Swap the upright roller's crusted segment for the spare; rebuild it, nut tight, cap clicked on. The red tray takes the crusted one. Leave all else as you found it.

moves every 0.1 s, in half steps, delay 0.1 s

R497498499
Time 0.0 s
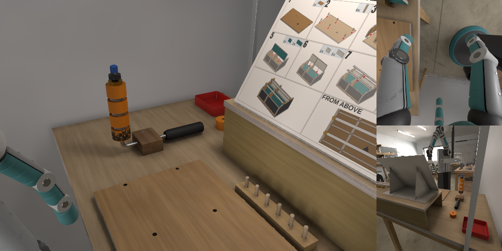C527 R460552287500600500404500529158t500410647i585472647m553573647r447573647l415472647e397411273

B502499500
B509497500
B518494500
B527490500
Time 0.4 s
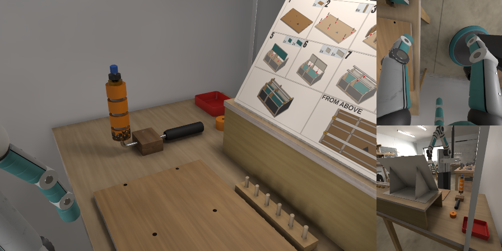C527 R462551289500600500404500530158t500410647i585472647m553573647r447573647l415472647e399411276

B535487500
R503502503 B542485500
B547484500
B550483500
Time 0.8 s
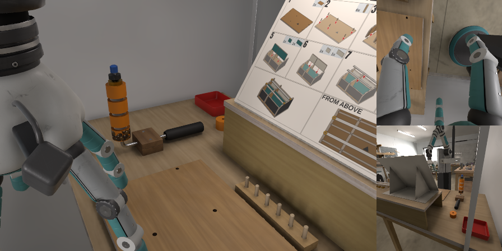C527 R473552304500600500404500530158t500410647i585472647m553573647r447573647l415472647e410411291

B552482500
B554481500
B553481500
B551482500
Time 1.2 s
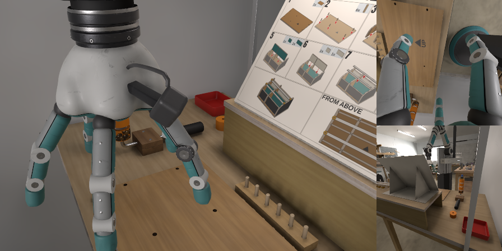C527 R488552324500600500404500530158t500410647i585472647m553573647r447573647l415472647e424411310

B547484500
B541486500
B534488500
B527490500
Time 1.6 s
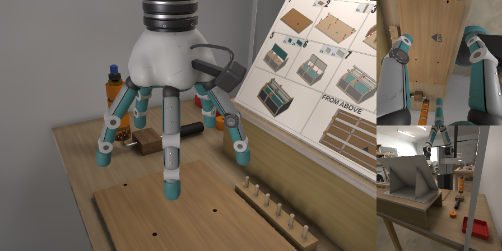C527 R500552340500600500404500529158t500410647i585472647m553573647r447573647l415472647e436411326

B519493500
B510496500
hold
hold
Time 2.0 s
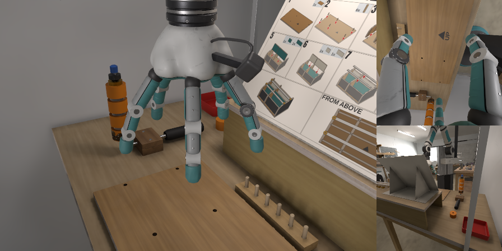C527 R503552344500600500404500530158t500410647i585472647m553573647r447573647l415472647e439411330

hold
hold
hold
hold
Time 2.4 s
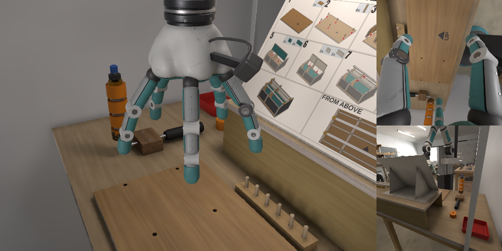C527 R503552344500600500404500530158t500410647i585472647m553573647r447573647l415472647e439411330

R497496499
Re490506497
Re486510497
Re484514497
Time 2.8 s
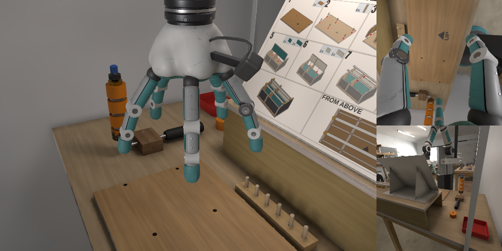C527 R503552344500600500404500530158t500410647i585472647m553573647r447573647l415472647e438412330

Re482516496
Re479520495
Re477522495
Re477524495
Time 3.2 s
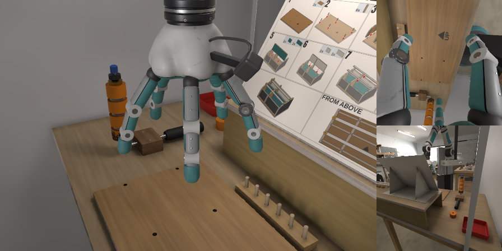C527 R503552344500600500404500530158t500410647i585472647m553573647r447573647l415472647e433416329

Re475526494
Re475528494
Re475530494
Re475530494
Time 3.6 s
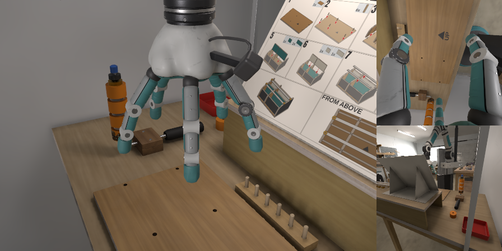C527 R503551344500600500404500530158t500410647i585472647m553573647r447573647l415472647e428422328

R499498498e475532494
Re475532494
Re477534495
Re477534495
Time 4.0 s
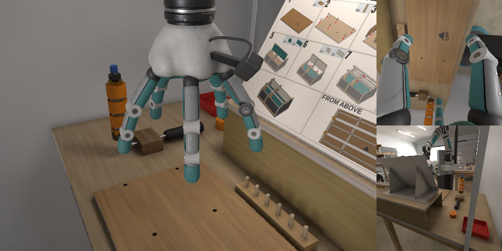C527 R503551344500600500404500530158t500410647i585472647m553573647r447573647l415472647e422429326

Re480534497
R500500500e482530496
Re486524497
Re489520498
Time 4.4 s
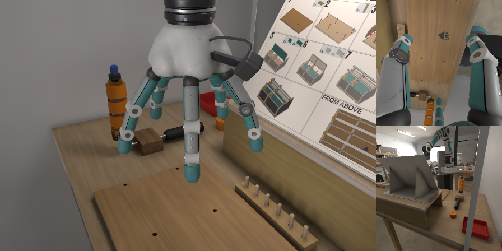C527 R503552344500600500404500530158t500410647i585472647m553573647r447573647l415472647e418435326

Re491516499
hold
Re497508499
hold
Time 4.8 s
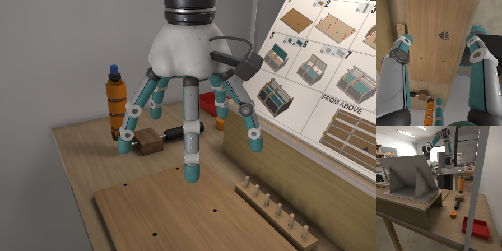C527 R503551344500600500404500529158t500410647i585472647m553573647r447573647l415472647e417438325

hold
hold
hold
R494498508500506500500t500502500i498501500m499498500r501498500l502501500
R488496519500514500500t500505500i495502500m497496500r503496500l505502500
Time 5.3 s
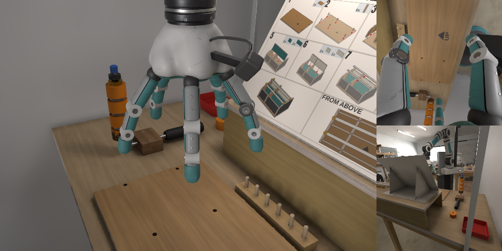C527 R503551344500600500405500530158t500410647i585472647m553573647r447573647l415472647e416438325

R481492535500524500500t500509500i492503500m495493500r505493500l508503500
R476490545500530500500t500510500i491503500m494492500r506492500l509503500
R471488551500534500500t500510500i490503500m494491500r506491500l510503500
R472488552500536500500t500507500i490503500m494491500r506491500l510503500
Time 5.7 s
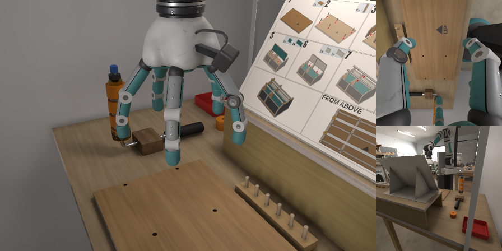C527 R498550352500600500412500547143t500421647i576476647m547564647r453564647l424476647e413437327

R472488552500536500500t500506500i490503500m494491500r506491500l510503500
R471488551500536500500t500505500i490503500m493491500r507491500l510503500
R471488551502534499500t500506500i490503500m493491500r507491500l510503500
R471488551503534501500t500507500i490503500m493491500r507491500l510503500
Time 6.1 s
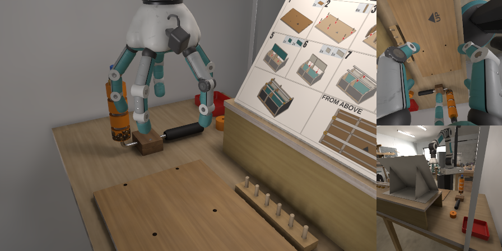C527 R492547364500600499428501569120t500429647i564479647m539554647r461554647l436479647e410437328

R473486550501536502500t500508500i489503500m493491500r507491500l511503500
R474486552500536500500t500508500i489504500m493491500r507491500l511504500
R472488552500536500500t500508500i489504500m493491500r507491500l511504500
R471488551502536499500t500509500i489504500m493491500r507491500l511504500
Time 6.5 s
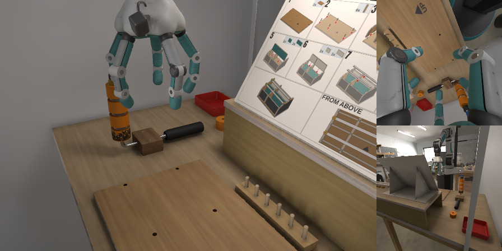C527 R486545375500600499449501586097t500438647i552483647m531543647r469543647l448483647e408436329

R473488550502536499500t500509500i489504500m493490500r507490500l511504500
R473488550501534502500t500509500i489504500m493490500r507490500l511504500
R473490550501534502500t500510500i488504500m493490500r507490500l512504500
R473488550500536500500t500511500i488504500m493490500r507490500l512504500
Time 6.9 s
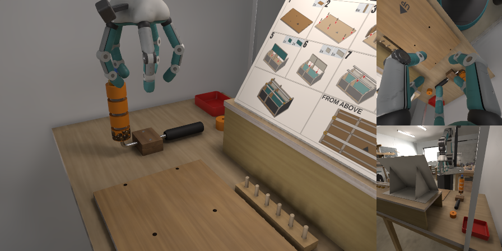C527 R480542386500600499473501596071t500449647i539488647m523532647r477532647l461488647e407436331

R471488551502536499500t500511499i489503499m496495499r504495499l511503499
R471488551502536499500t500511499i494502499m496495499r504495499l506502499
R473488550501536502500t500511500i496501500l504501500
R473488550501536502500t500511500
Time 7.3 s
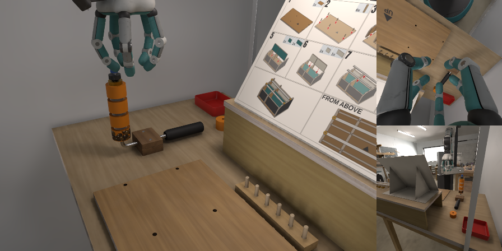C527 R474540397501600500500500600050t500462646i528491646m518525646r482525646l472491646e407437333

R473488550502534499500t500510496i483505493m490486493r510486493l517505493
R473488550502534499500t500501500i499500500m500499501r500499501l501500500
R473488550501536502500t500501500m501501501r499501501
R473490550501536502500t500509497i491503495m494492495r506492495l509503495
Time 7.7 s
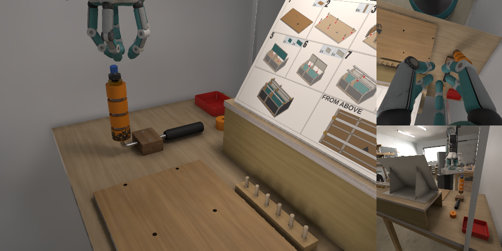C527 R468537409500600500527500596033t500471645i520493644m513518645r487518645l480493644e407437337

R473490550500536500500t500524488i471509480m482475480r518475480l529510480
R471488551502536499500t500499501i504499501m503504501r497504501l496499501
R471488551502534499500t500491505m509512507r491512507
R474490547500534500500
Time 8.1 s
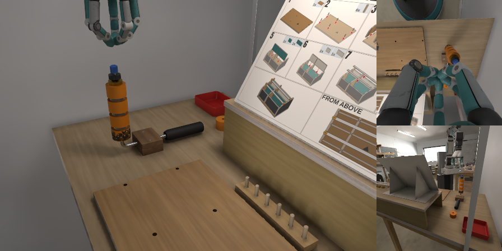C527 R462535420500600500551500586016t500481642i512495640m509511640r491512641l488495640e408439342

R479494537501528502500
R486500526503520501500
R492508513502510499500
R497514503
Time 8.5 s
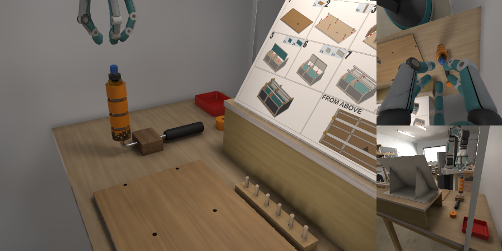C527 R458535428500600500566500575039t500472647i526492646m516522647r484522647l474492646e408440345

R501512497
hold
hold
hold
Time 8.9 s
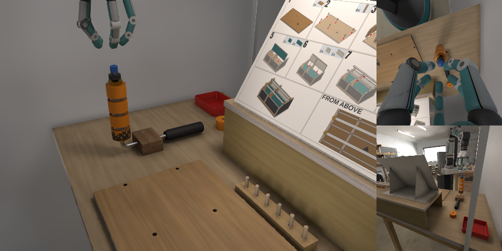C527 R458537428500600500567500575040t500472647i526492646m516522647r484522647l474492646e408440346

hold
hold
R501496496
R500496494
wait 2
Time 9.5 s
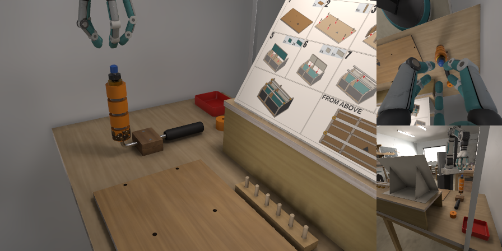C527 R458537428500600500566500575040t500472647i526492646m516522647r484522647l474492646e408440345

hold
R500504500500506500500t500504500i498501500m498497500r502497500l502501500
R500510500500512500500t500503499i496501499m497496498r503496498l504501499
R500520500500520500500t500511495i485505493m490487492r510487492l515505493
R500528500500526500500t500501500i499500500m499499500r501499500l501500500
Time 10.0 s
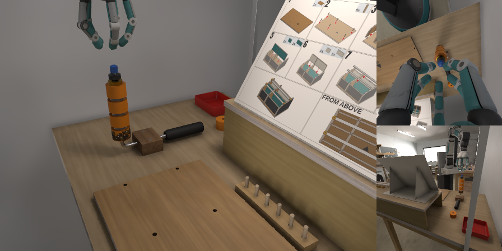C527 R458539428500600500571500570033t500475646i524492646m514519646r486519646l476492646e409440347

R501530502501530502500t500504499i495502498m497496498r503496498l505502498
R502530499501532502500t500511495i487504493m492489493r508489493l513504493
R502530499500530500500t500499500i501500501m501501501r499501501l499500501
R500526500500526500500t500494503i507498504m505506504r495506504l493498504
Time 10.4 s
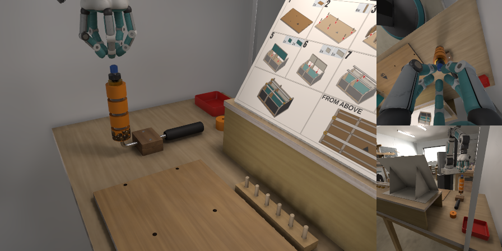C527 R458546429499600500585501553011t500485642i513496641m507510641r493510641l487496641e411441349

R500518500500516500500m507510506
R499514498502508499500
R499518498502504499500
R501522497
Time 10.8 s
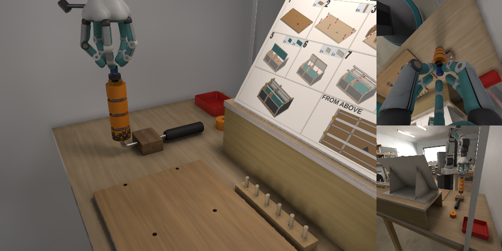C527 R458550429500600500590500543031t500476647i522493646m514519646r486519646l478493646e411442351

R501516497
hold
R499498498500500500500
Rt500502500i499500500m500499500r501500500l501500500
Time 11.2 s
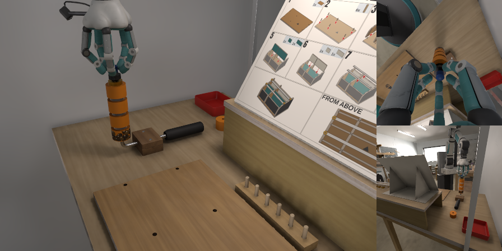C527 R458553429500600500590500543032t500476647i523493646m514519646r486519646l477493646e412443352

Rt500506500i495501500m497496500r503497500l505501500
Rt500509500i492502500m495494500r505494500l508502500
Rt500506500i491503500m494492500r506492500l509503500
Rt500506500i495502500m497496500r503496500l505502500
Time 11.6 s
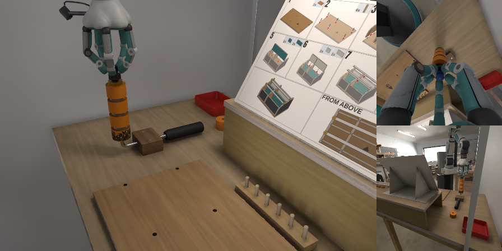C527 R458553429500600500590500543019t500483647i517494647m511515647r490515647l483494647e412443352

Ri496502500m500500499l504502500
Rt500506497i492503495m495493495r505493495l508503495
Rt500513491i481506487m488483487r512484487l518506487
Rt500517488i475508481m484477482r516478481l524507482
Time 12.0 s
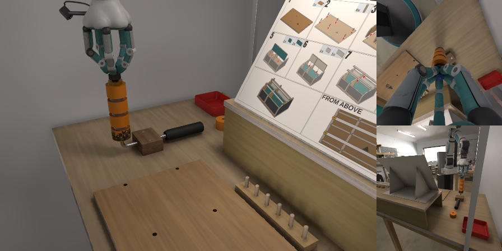C527 R458553429500600500590500543014t500487646i513496646m510513646r491513646l488496645e412443352

Rt500519487i473509478m482475478r518475478l526508479
Rt500520486i471510476m481473475r520475476l528509477
Rt500521485i471510475l528509476
Rm481473475r521476476
hold
hold
R499492498
R499490498m481472474r522477475l528509477
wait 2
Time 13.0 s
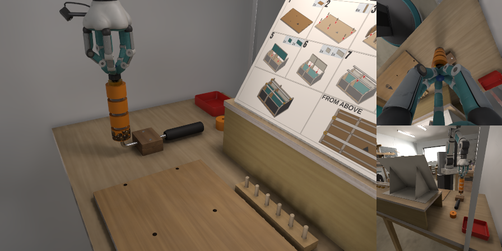C527 R458553429500600500591500542012t500488645i512496645m509513645r490510645l489496644e412443352

R499482498
R499472498r523478476
R499470496
R499478498t500520486i472513475r521476476l528506478
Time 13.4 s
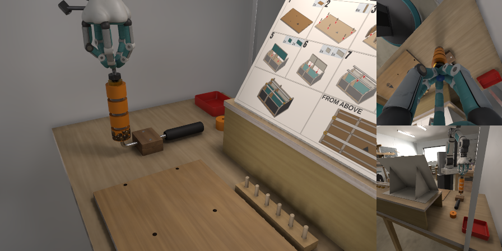C527 R458549429500600500590500543011t500489644i511492645m513510645r495513645l489500643e411442350

R502480499i473516475m475476473r517474476l527501479
R501482497t500518487i476520476m470480474r511472477l525495482
R501488496i477522477m465482472r505469478l523492484
Rt501517488i478523478m464484473r503468478l523491485
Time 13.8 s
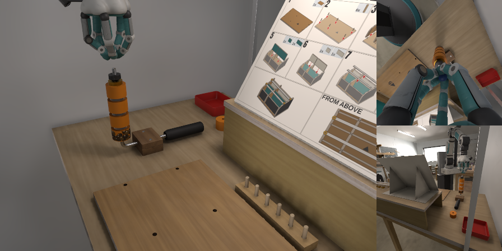C527 R458545429500600500590500543013t500491643i508490643m519505644r503515643l493502641e410441349

R499498498
Rt501517488i479525478m464484473r504468478l523496484
Rt502516488m467481472r508468476l522506483
Rt500519486i479519479m476473470r521471471l520511483
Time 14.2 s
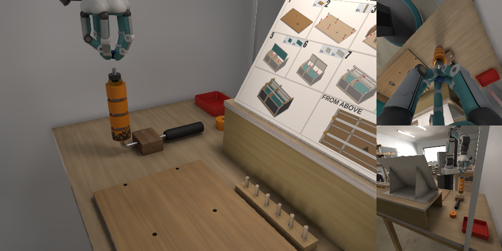C527 R458545429500600500590500543016t500490644i507507639m493517641r481499642l494491642e410441349

R501500497i482501487m496468479r531488479l522516479
R501502497t500519487i484489493m507477492r527492484l522516480
R501502497t500513491i490487498m510483497r522497490l515513487
Rr522496490
